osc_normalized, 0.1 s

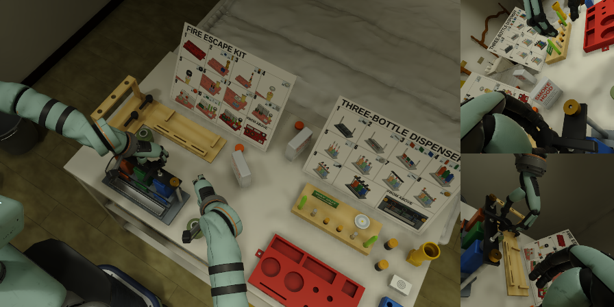R 491 -248 263, 14 16 -98, 63 75 21, 36, tips 13 15 105, 20 63 105, 5 63 105. L 506 -72 231, -1 3 -100, -76 65 3, 18, tips 14 -23 104, 20 -55 106, 6 -53 105. Base. Camera 237 -497 1192, 38 25 -89, 54 -84 0

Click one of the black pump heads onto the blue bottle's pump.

[0.000, 0.000, 0.000, 0.000, 0.000, 0.000, 0.12, 0.000, 0.000, 0.000, 0.000, 0.000, 0.000, 0.000, 0.000, 0.000, -0.008, -0.003, -0.003, -0.009, -0.012, -0.035, 0.93, 0.000, 0.000, 0.000, 0.000, 0.000, 0.000, 0.000, 0.000, 0.000, 0.000, 0.000, 0.000]
